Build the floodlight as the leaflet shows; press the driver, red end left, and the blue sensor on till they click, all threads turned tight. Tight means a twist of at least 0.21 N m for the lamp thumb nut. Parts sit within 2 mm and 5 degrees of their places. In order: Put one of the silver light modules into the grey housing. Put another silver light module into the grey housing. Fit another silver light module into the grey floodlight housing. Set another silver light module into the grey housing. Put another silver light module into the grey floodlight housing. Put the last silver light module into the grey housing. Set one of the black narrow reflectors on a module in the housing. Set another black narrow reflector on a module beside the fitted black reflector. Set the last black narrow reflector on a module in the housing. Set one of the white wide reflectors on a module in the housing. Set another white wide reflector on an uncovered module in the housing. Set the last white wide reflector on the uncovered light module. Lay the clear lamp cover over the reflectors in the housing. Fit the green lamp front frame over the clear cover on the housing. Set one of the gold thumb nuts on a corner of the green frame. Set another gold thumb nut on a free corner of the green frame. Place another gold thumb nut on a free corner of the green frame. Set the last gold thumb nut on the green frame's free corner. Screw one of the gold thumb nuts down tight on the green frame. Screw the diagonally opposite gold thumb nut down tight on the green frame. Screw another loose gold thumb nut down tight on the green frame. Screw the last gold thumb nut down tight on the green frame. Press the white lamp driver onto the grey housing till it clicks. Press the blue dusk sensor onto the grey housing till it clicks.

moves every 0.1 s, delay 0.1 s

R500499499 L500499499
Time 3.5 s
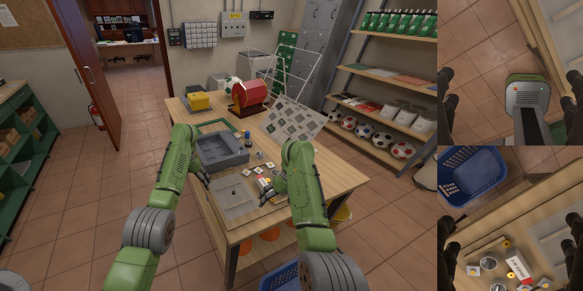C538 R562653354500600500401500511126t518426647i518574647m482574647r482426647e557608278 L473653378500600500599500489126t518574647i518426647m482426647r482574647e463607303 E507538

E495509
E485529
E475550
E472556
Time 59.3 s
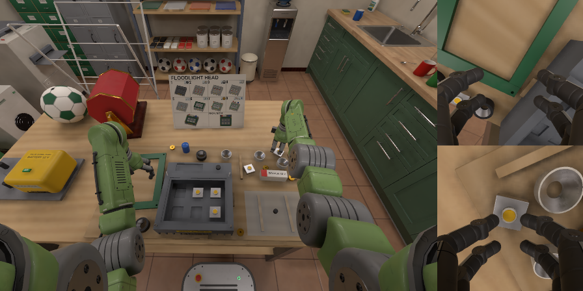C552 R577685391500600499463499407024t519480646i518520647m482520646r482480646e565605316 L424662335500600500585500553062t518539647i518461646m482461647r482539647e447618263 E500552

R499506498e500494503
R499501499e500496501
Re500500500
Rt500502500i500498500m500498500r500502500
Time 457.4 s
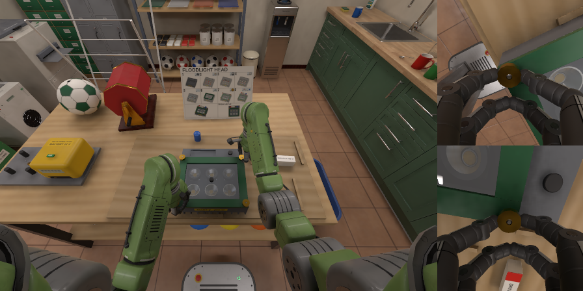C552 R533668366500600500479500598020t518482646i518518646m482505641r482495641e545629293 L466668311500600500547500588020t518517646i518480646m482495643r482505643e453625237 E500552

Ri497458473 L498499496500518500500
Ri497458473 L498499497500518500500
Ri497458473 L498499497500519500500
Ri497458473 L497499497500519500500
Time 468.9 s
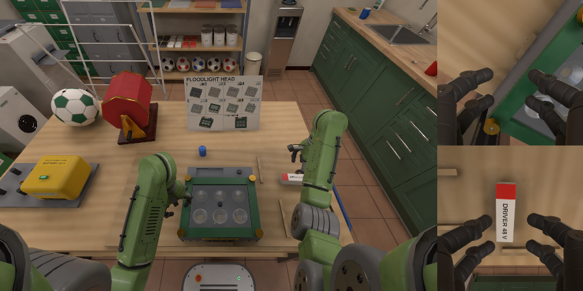C552 R589664349500600499498501600040t518472647i518528647m482528647r482472647e567628278 L465664307500600499582500557040t519528646i518472647m482472646r482528646e454622231 E500552

hold
hold
hold
hold
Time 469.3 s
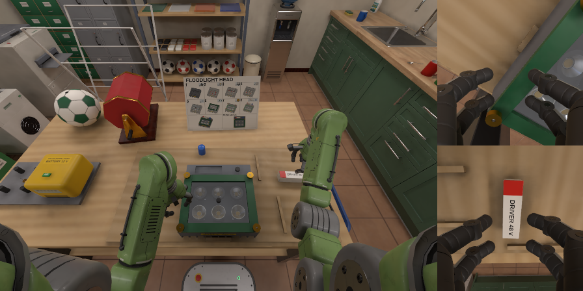C552 R589663353500600500498499600040t518472647i518528647m482528647r482472647e565628285 L464663310500600500582500557040t519528646i518472647m482472646r482528646e452622238 E500552

hold
hold
hold
R500506500500501500500t500498500i500503500m500503500r500497500
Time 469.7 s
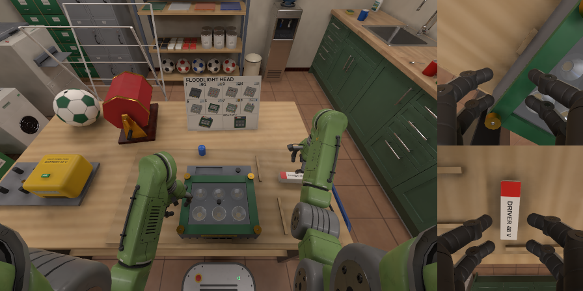C552 R589664352500600500498500600040t518472647i518528647m482528647r482472647e566628283 L465663309500600500582500557040t519528646i518472647m482472646r482528646e453622236 E500552

R500514502500502500500t500497500e499506498
R500524501500503500500
R500529499500504500500
R501525498
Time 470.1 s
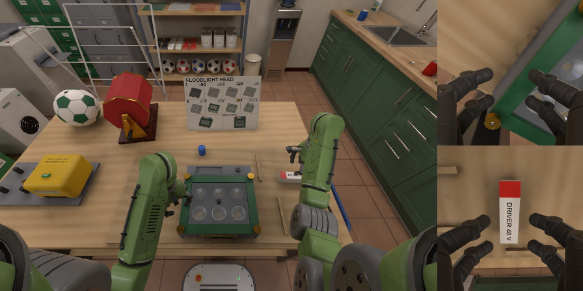C552 R589670352500600500501500600045t518469647i518531647m482530647r482470647e566630283 L465664309500600500582500557040t519528646i518472647m482472646r482528646e453622236 E500552

R501517498501502500500
R500508499
hold
R499500499
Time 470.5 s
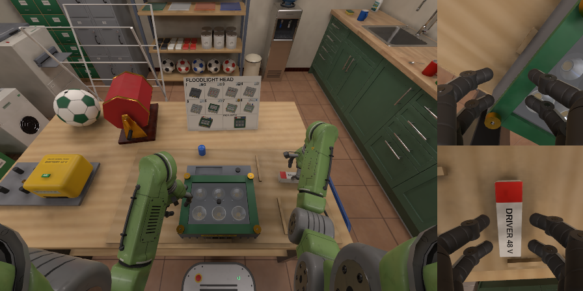C552 R589678352500600500504500600046t518469647i518531647m482530647r482469647e565635282 L465664309500600500582500557040t519528646i518472647m482472646r482528646e452622236 E500552

hold
hold
hold
R500503499500501500500
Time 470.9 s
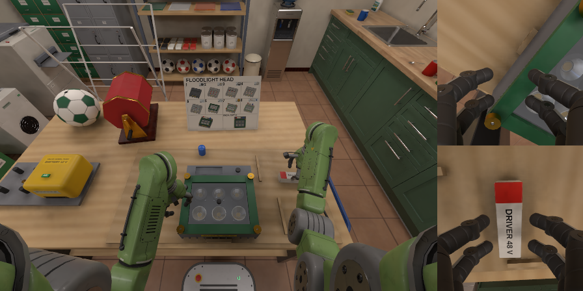C552 R589678352500600500504500600046t518469647i518531647m482530647r482469647e565635281 L465664309500600500582500557040t519528646i518472647m482472646r482528646e453622236 E500552

R500508499
R500513499
R500515498
R500514499
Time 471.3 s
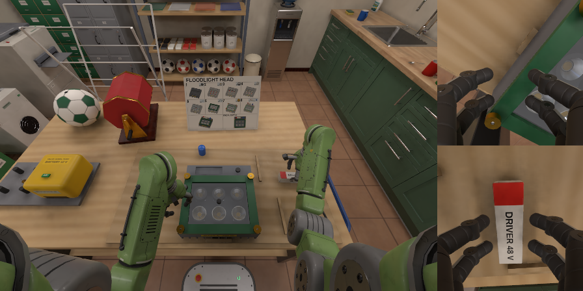C552 R589682352500600500505500600046t518469647i518531647m482530647r482469647e565636281 L465664309500600500582500557040t519528646i518472647m482472646r482528646e453622236 E500552

R500511499
R500507499
hold
hold
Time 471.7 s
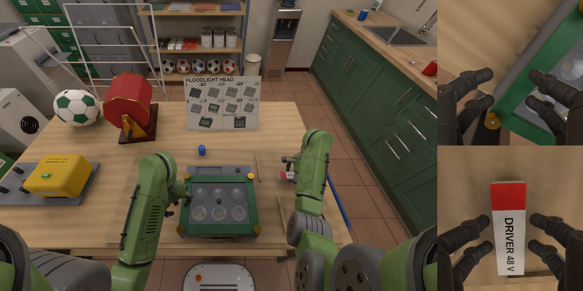C552 R590687352500600500505500600046t518469647i518531647m482530647r482469647e565638280 L465664309500600500582500557040t519528646i518472647m482472646r482528646e453622236 E500552

Rt500503500i500496500m500497500r500503500
Rt500508500i500491500m500494500r500508500
Rt500510500i500494500r500510500
Rt500505500i500494500m500494500r500505500
Rt500499500i500499500m500494500r500499500
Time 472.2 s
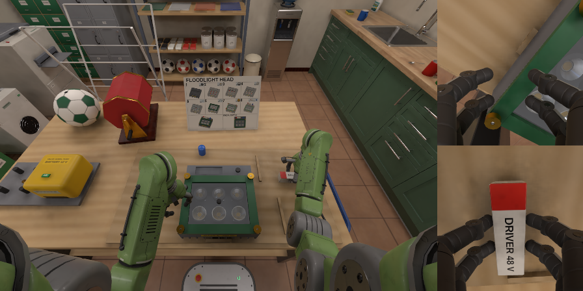C552 R590687352500600500505500600034t518475647i518525647m482526647r482475647e565638280 L465664309500600500582500557040t519528646i518472647m482472646r482528646e453622236 E500552

Rt500511496i500482494m500484495r500516495
Rt500523491i500468486m500470487r500531487
Rt500529487i500462480m500464481r500539480
Rt500527488i500464482m500466483r500537482
Rt500525489i500465483r500535483
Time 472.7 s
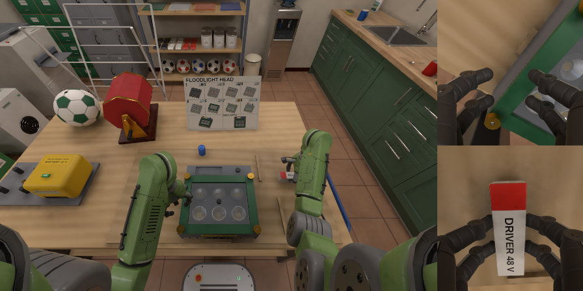C552 R590687352500600500505500600030t518477646i518522646m482523646r482477646e565638280 L465664309500600500582500557040t519528646i518472647m482472646r482528646e453622236 E500552

Ri500466484m500467484r500534484
Rt500524490
hold
Rm500468485
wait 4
R499498499
R499496499
R498494499
R494491499
R487487499
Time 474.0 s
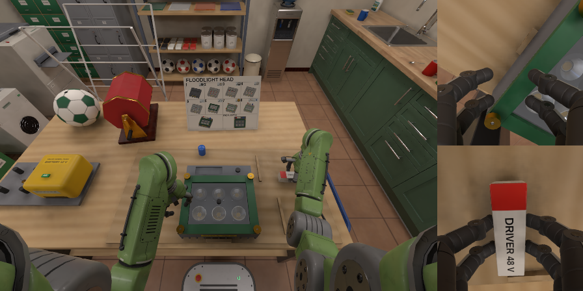C552 R589686352500600500505500600030t518477646i518523646m482523646r482477646e565638280 L465664309500600500582500557040t519528646i518472647m482472646r482528646e453622236 E500552

R476477500
R465469500
R459464500
R457463500500499500500
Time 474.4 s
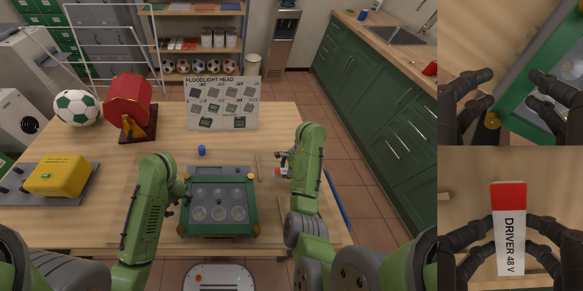C552 R580678352500600500505500600030t518477646i518523646m482523646r482477646e562636280 L465664309500600500582500557040t519528646i518472647m482472646r482528646e452622236 E500552

R456462500
R455463500499499500500
R454467500
R452472500
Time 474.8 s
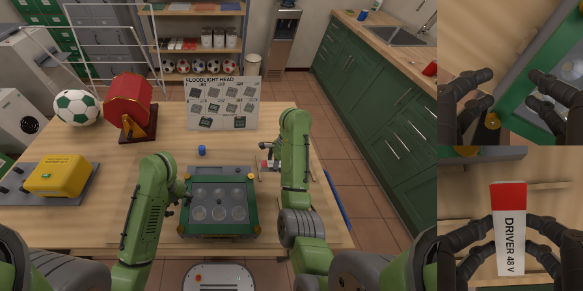C552 R560661352501600500504500600030t518477646i518523646m482523646r482477646e556628280 L465664309500600500582500557040t519528646i518472647m482472646r482528646e453622236 E500552

R450481500500499501500
R446488501
R444494501
R444498500500499501500
